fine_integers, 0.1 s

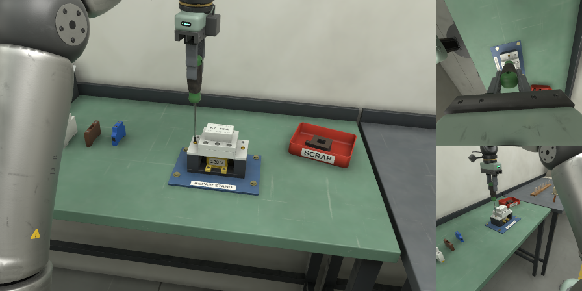R 577 -125 240, 0 0 -100, 99 -13 0, 31. Camera -161 -262 535, 84 9 -54, 14 -99 4
57712,-12468,23974,-23566,-20707,-23,3094

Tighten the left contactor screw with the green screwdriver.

57784,-12539,23974,-25444,-18354,-30,2242
